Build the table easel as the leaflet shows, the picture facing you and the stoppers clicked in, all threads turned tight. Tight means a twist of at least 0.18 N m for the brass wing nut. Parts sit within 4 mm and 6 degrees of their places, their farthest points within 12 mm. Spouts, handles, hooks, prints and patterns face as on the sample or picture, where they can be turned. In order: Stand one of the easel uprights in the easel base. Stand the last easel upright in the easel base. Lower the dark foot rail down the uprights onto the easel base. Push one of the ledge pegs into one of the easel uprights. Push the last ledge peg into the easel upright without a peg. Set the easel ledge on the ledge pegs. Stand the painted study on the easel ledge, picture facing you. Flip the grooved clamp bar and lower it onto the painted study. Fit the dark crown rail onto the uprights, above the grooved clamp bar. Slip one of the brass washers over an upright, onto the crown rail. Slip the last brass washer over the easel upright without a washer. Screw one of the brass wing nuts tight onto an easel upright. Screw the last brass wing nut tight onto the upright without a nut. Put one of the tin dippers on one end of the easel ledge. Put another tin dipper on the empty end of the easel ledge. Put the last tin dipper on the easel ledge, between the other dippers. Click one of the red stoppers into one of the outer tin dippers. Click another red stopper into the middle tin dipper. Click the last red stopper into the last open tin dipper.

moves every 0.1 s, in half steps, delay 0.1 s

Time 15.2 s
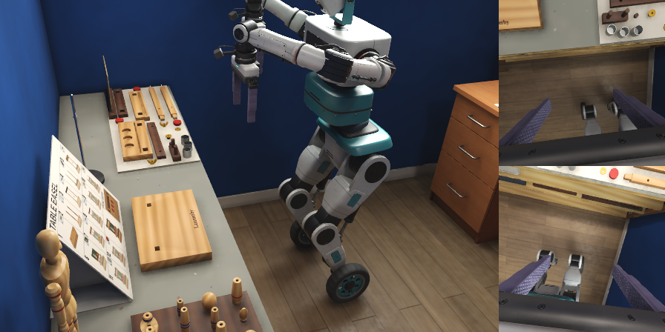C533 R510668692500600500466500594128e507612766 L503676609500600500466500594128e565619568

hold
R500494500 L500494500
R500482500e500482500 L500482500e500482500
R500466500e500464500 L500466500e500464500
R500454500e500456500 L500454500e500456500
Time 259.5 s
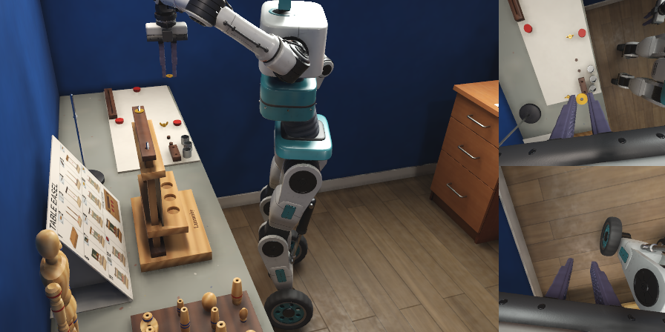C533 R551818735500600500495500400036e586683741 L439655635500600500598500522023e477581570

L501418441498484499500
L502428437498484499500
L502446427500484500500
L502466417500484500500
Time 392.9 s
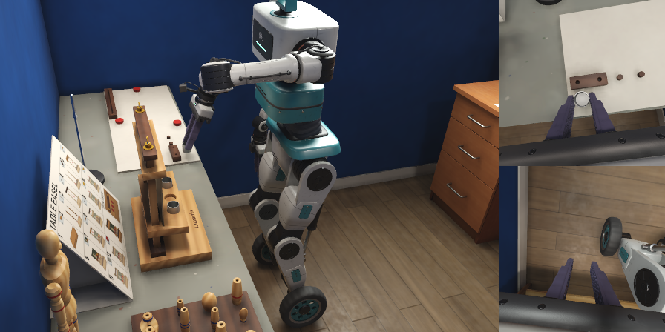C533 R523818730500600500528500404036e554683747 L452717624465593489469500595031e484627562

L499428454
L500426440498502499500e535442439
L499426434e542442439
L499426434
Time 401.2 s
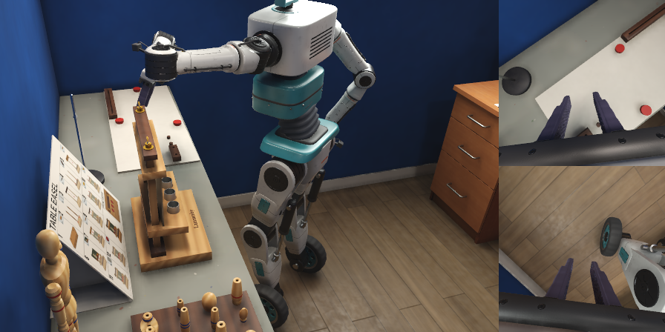C533 R594818724500600500446500416036e627683712 L411690642463593508521500598046e445618563

B500500484
R499500502 L500500497 B500500493
B504500491
B511500480
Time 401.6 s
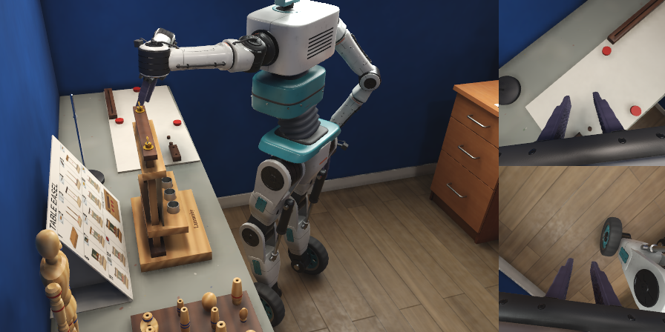C533 R598818722500600500441500419036e630683708 L411690650463593510526500596046e440618569

R501500498 L499502504 B520499464
B527499451
L499500504 B532498441
B535498434
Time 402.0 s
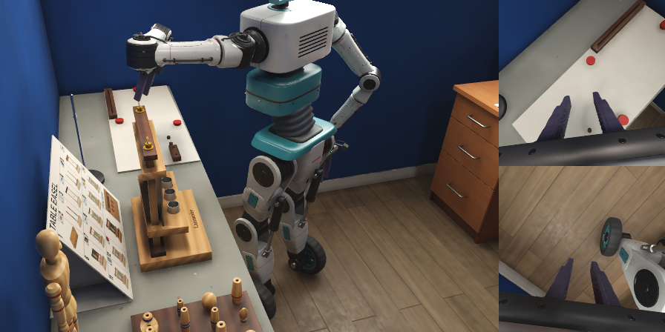C533 R599818722500600500433500426036e629683704 L406690669464592514536500593046e426618585

B536498431
B536498431
L500500500 B535498434
B531498441
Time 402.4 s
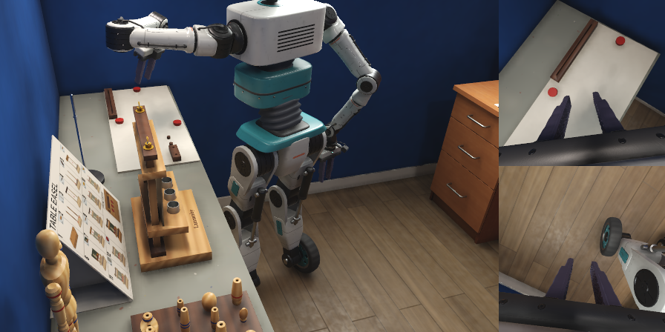C533 R601817721500600500419500441036e627683698 L401690710468593521555500584046e404618624

B526498451
B519499463
B512500477
L501500496
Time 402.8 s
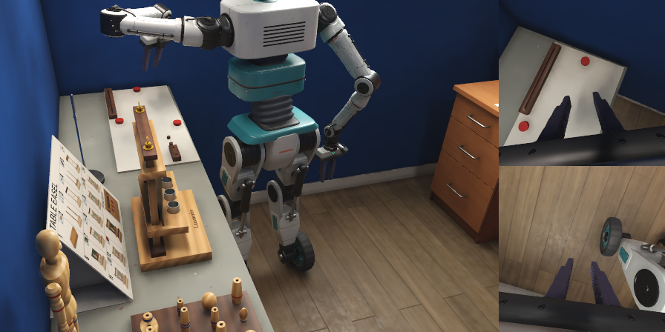C533 R603818720500600500411500455036e625683693 L403690741472593525567500574046e392618655

R499500502 L499500494
hold
R500500500
hold
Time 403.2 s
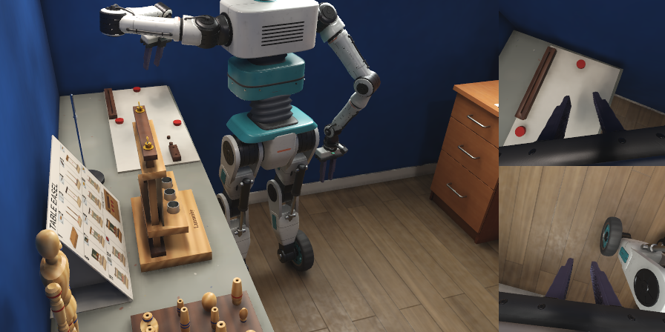C533 R603818720500600500410500456036e624683693 L403690743472592526568500573046e392618657

hold
L500500500
L494506505
L488516513
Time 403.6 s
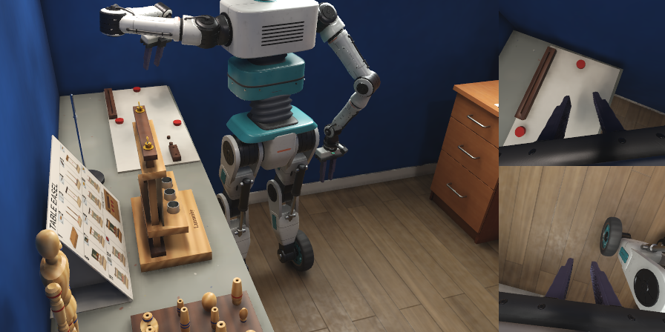C533 R603818720500600500410500456036e624683693 L403690743472592526568500573046e392618657

L477530525
L466542537
L457552545500498500500
L450560550
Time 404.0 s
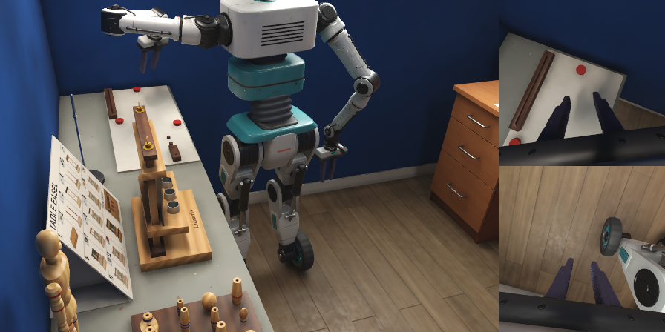C533 R603818720500600500410500456036e624683693 L397698750472593525568500573046e391619662

L448562554
L449560552
L456554547
L460546540
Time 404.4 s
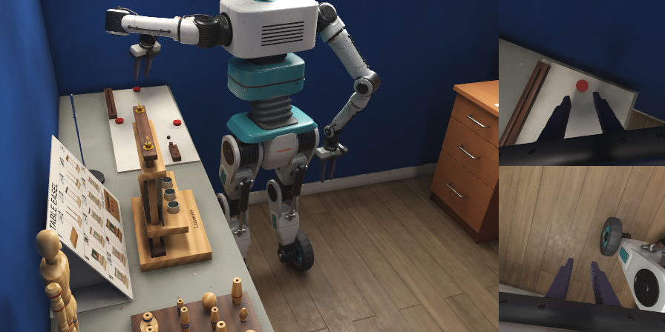C533 R603818720500600500410500456036e624683693 L386711761472593525567500574046e392623673

L471532529e506510532
L484518518e505504521
L494508508e503500510
hold
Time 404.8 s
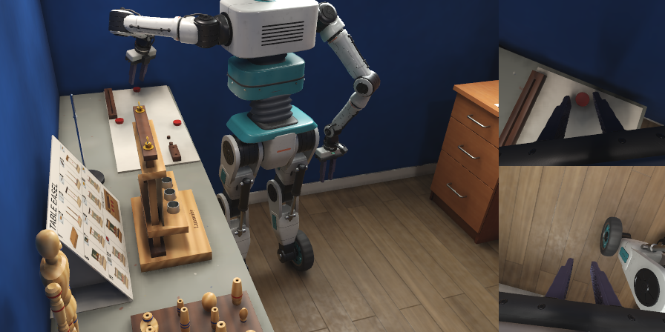C533 R603818720500600500410500456036e624683693 L381718766472593525567500574046e393626680

hold
L498498499500498500500
hold
L500500500
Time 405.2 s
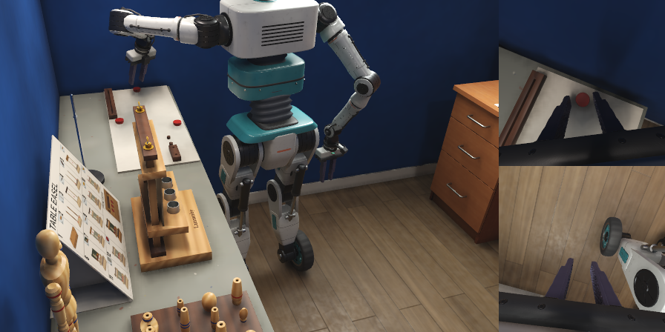C533 R603818720500600500410500456036e624683693 L380718766472593525567500574046e393625681

L502504501
L502510501
L500520500
L498528499
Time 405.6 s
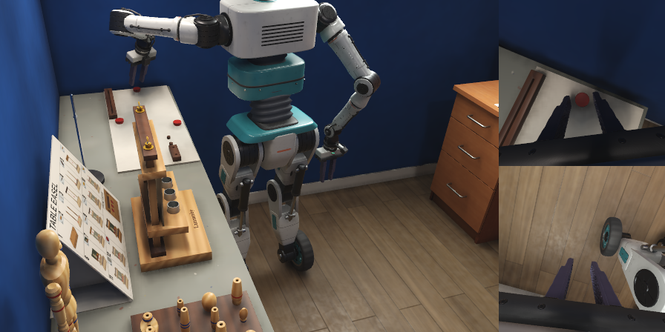C533 R603818720500600500410500456036e624683693 L381719767472593525567500574046e393626681

L498530499
L498528499500500497500
L500520500
L500514500
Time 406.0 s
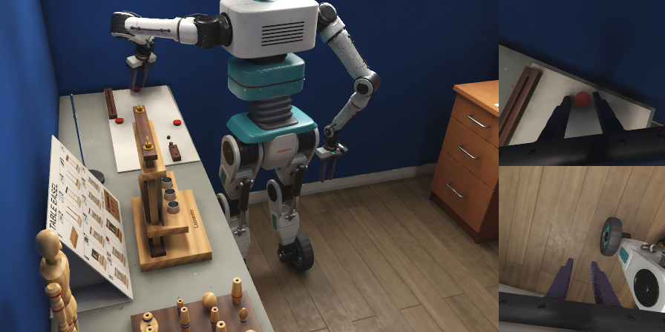C533 R603818720500600500410500456036e624683693 L380726766473593525567500575046e394629682

hold
hold
L500500500500500500460
L500500500500500500460
L500500500500500500460
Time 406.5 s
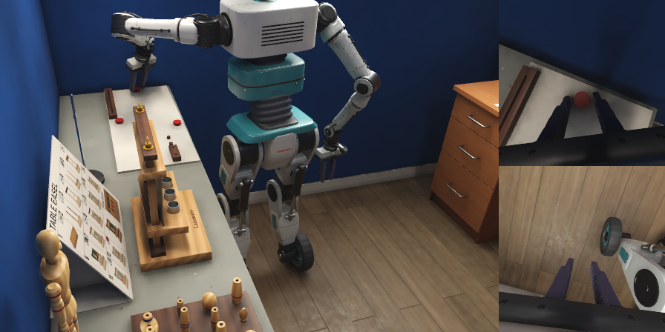C533 R603818720500600500410500456036e624683693 L380727766473593525567500574046e394629683

L500500500500500500460
L500500500500500500490
L500500500500500500490
L500498500500500500490
L500494500
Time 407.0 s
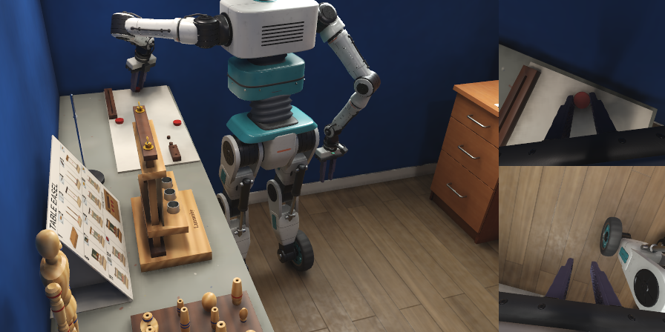C533 R603818720500600500410500456036e624683693 L380727766473593525567500574032e394629683

L500486500
L503472500
L507458498500504500500
L514446491500510500500
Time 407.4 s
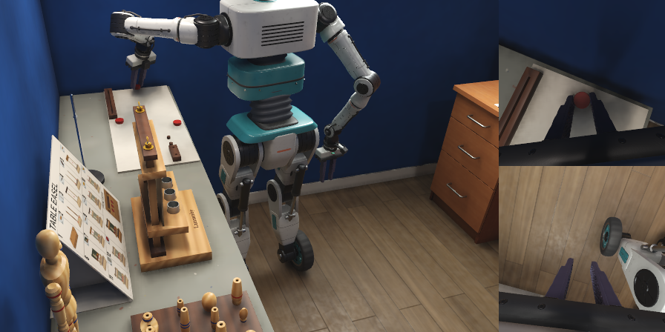C533 R603818720500600500410500456036e624683693 L381722766473593525567499574032e393628682

L523436485500516500500
L535428476500522500500
L546424472500528500500
L550422470500530500500
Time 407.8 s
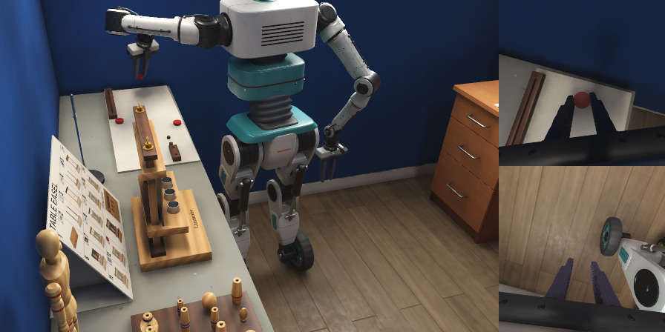C533 R603818720500600500410500456036e624683693 L387707762476593529577499564032e392623673

L550422470498532499500
L551422468498532499500e501478451
L550424470498532499500
L546432472498528499500
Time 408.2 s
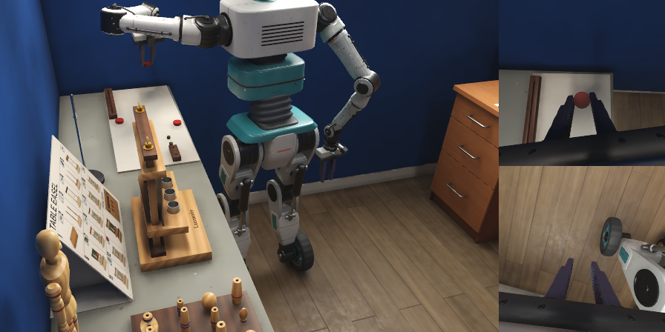C533 R603818720500600500410500456036e624683693 L398690755484593534590500543032e391618661

L539442477500524500500
L527458483500518500500
L516476489498512499500
L508490496
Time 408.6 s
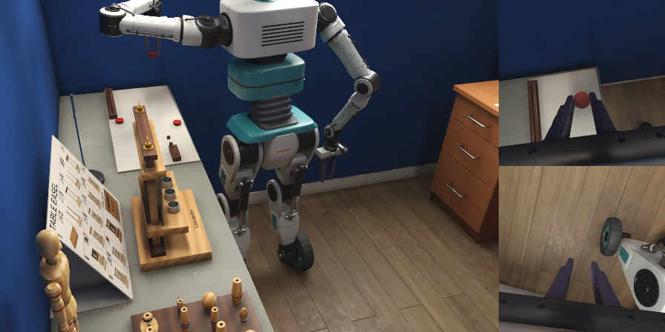C533 R603818720500600500410500456036e624683693 L406678750490593536596500528032e392617654

L503498500500500500500
hold
hold
B500500502
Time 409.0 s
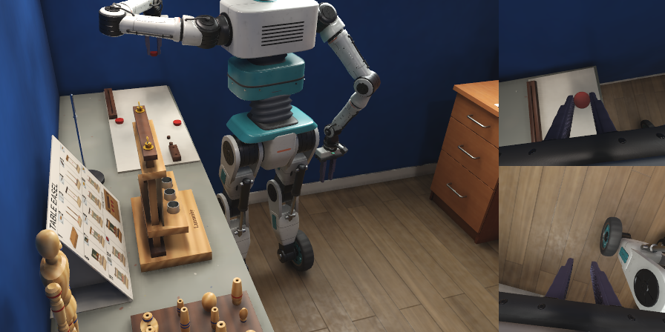C533 R603818720500600500410500456036e624683693 L406677750490593536596500527032e392617654

B500500506
B500500512
B500500519
B500500526
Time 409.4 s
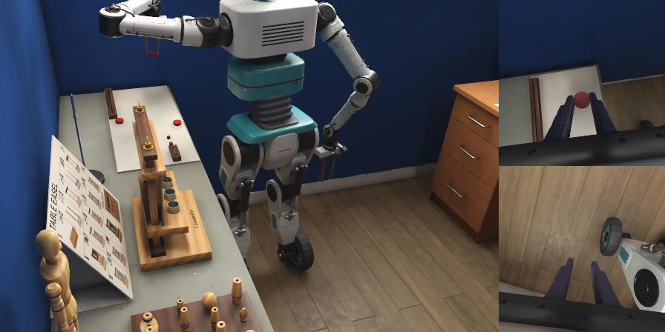C533 R601818722500600500411500453036e624683695 L405678747489593536596500529032e393617651

L498500499 B500500532
R499500502 B500500538
B500500544
B500500550
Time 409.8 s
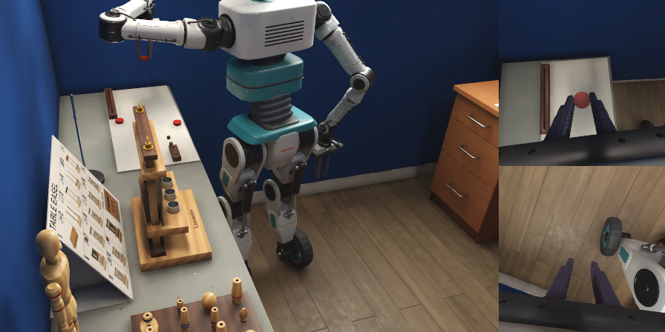C533 R596818730500600500417500444036e622683704 L398678733485593535592500539032e396617638

L501500498 B500500554
B500500559
B500500564
L498500499 B500500568
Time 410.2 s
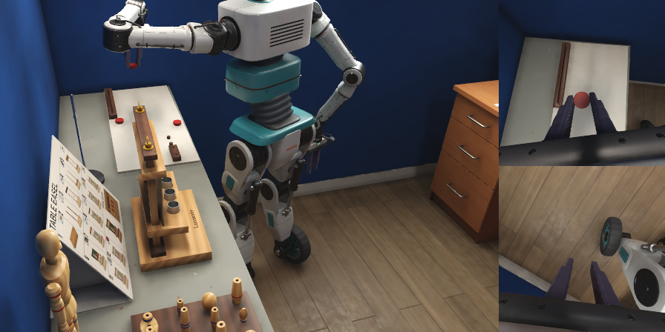C533 R586818741500600500428500431036e616683719 L390678709480593532584500555032e405617616

B500500571
B500500574
B500500577
B500500579
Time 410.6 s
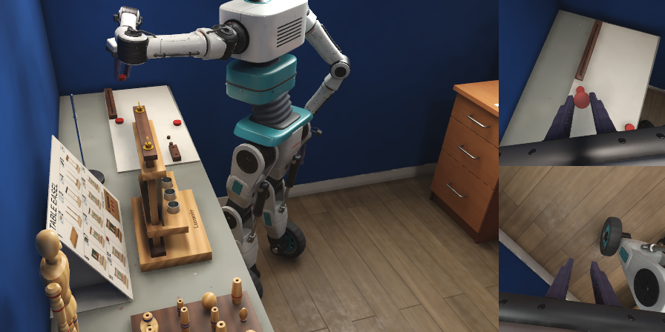C533 R571818752500600500445500416036e605683737 L387678678473593526569500572032e421617590

B500500581
B500500582
B500500582
B500500582
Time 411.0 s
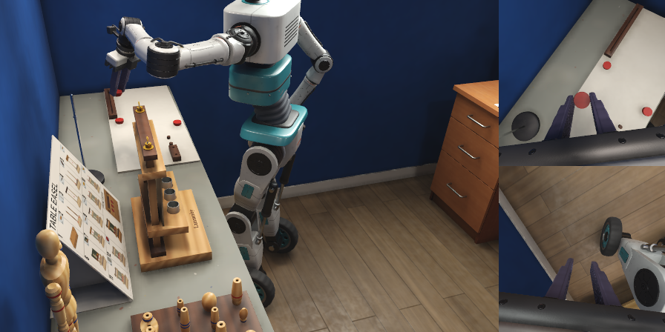C533 R551818760500600500468500405036e588683755 L391678642467593519549500587032e446617566

B500500582
B500500581
B500500579
B500500577
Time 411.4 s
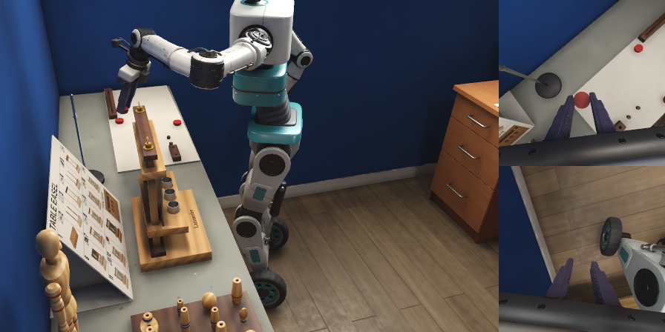C533 R529818763500600500493500400036e567683767 L405678609464593510526500597032e477617549

B500500575
B500500572
B500500568
B500500564
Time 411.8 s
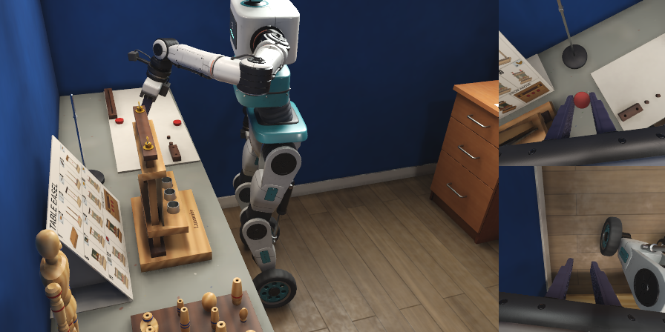C533 R510818761500600500516500401036e545683774 L424678582462593501503500600032e509617541

B500500560
B500500555
B500500550
B500500544
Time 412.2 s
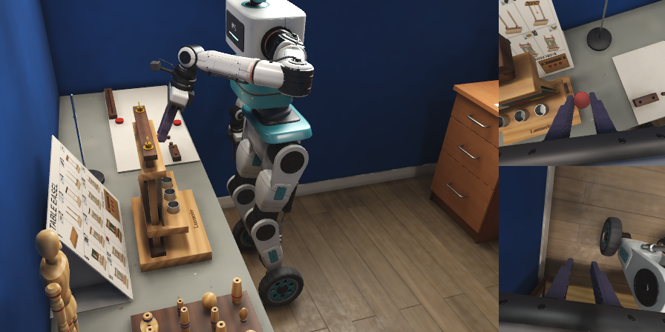C533 R495818757500600500533500406036e527683775 L443678565463593495485500599032e535617540

L499500502 B500500539
B500500533
B500500527
B500500520
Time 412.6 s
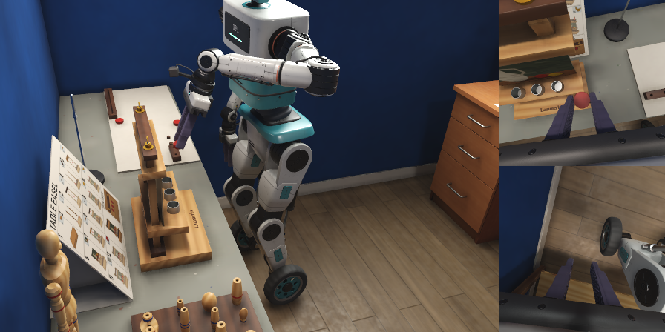C533 R486818752500600500544500410036e515683774 L456678556464593490474500596032e552617542

B500500513
R502500501 L497500500 B500500507
hold
hold
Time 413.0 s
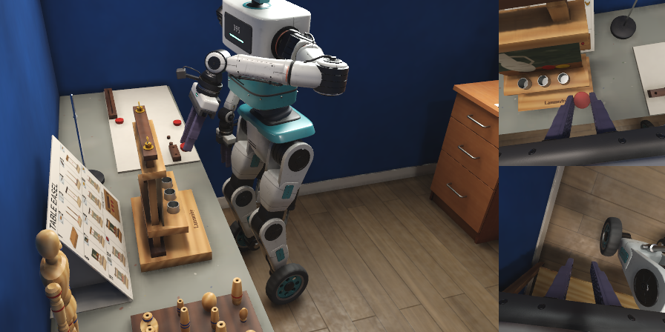C533 R484818751500600500547500412036e510683773 L460678554464593489470500595032e557617543

hold
hold
L494504491
L487508481
L475516467500502500500
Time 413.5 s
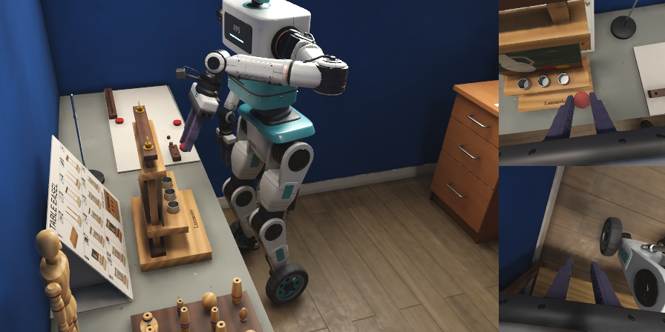C533 R484818751500600500547500412036e510683774 L460678553464593489470500595032e557617543

L464522451
L460526443499502502500
L463524446497502500500
L472516460497502500500
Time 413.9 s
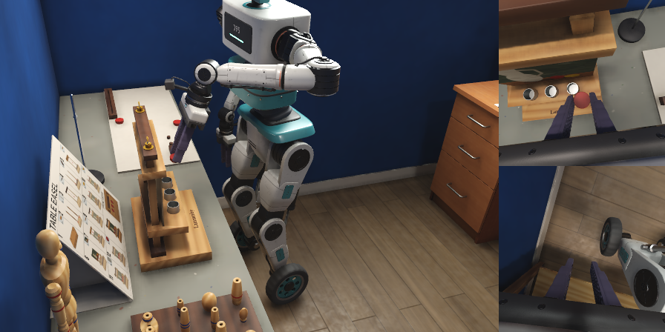C533 R484818751500600500547500412036e510683774 L453682543464593490471499596032e552617542

L483510475
L493504490
hold
L500500500
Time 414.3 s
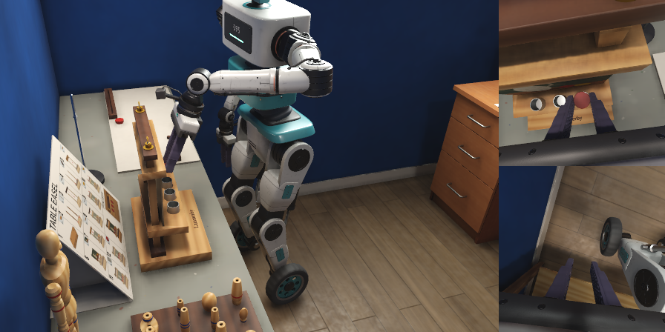C533 R484818751500600500547500412036e510683774 L449685537464593489472500596032e548618542

hold
hold
hold
L497508500
L497518500
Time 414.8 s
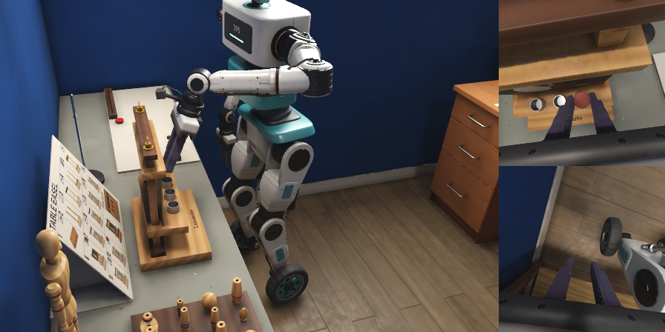C533 R484818751500600500547500412036e510683774 L448685537464593489472501596032e548618542

L496526499
L496530499
L497526500502502501500
L498520499
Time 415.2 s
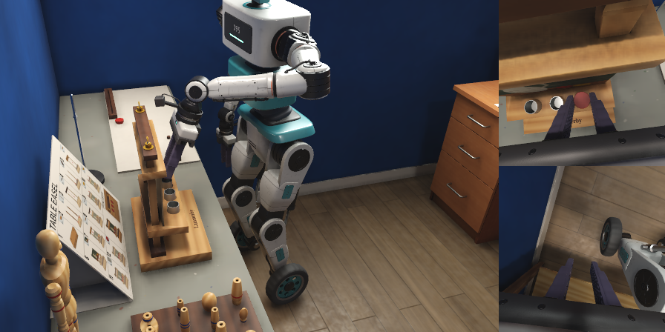C533 R484818751500600500547500412036e510683774 L448691537464593489473500596032e547619542

L501518498501500498500
L503522500e494494501
L503524500500500497500e490498500
L506532499501500496500
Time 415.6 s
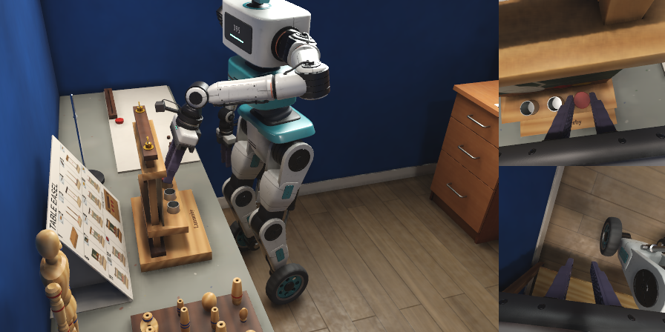C533 R484818751500600500547500412036e510683774 L447694537463593490473500596032e546619542

L507536498502500494500
L508542499503500492500
hold
hold
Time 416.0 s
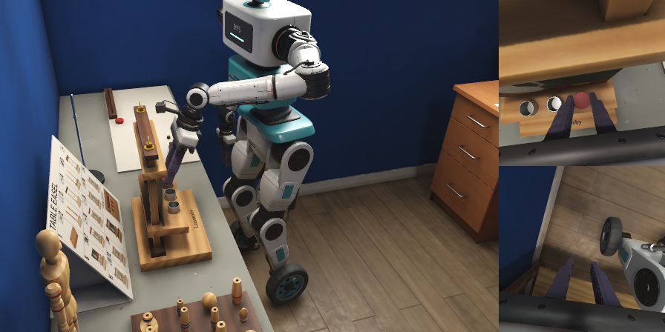C533 R484818751500600499547500412036e510683773 L448695537464593490473500596032e546620542

L506534499
L506528499502498494500
L503518500501498496500
L503508500500500497500
L500498500
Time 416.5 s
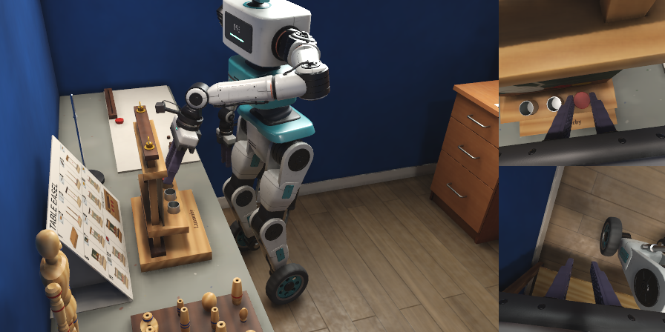C533 R484818751500600500547500412036e510683773 L448695537464593490473500596032e546620542

L500490500500500500500
L497488500
L499490502
L500496500
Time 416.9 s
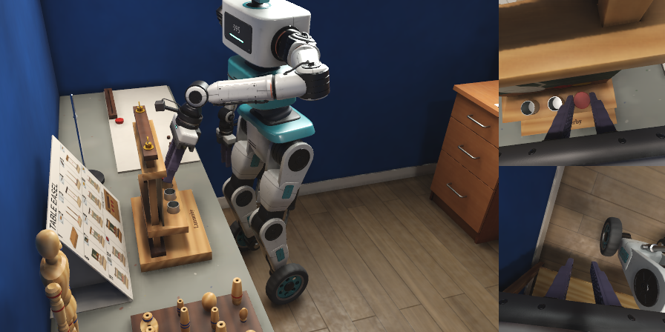C533 R484818751500600500547500412036e510683773 L447693537464593490473500596032e546620542

hold
hold
hold
L500504500
L500508500
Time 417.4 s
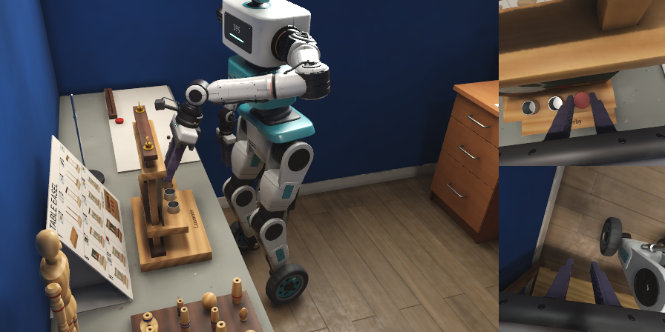C533 R484817751500600500547500412036e510683773 L447693537464593490473500596032e546619542

L500510500
L502508501500500500513
hold
hold
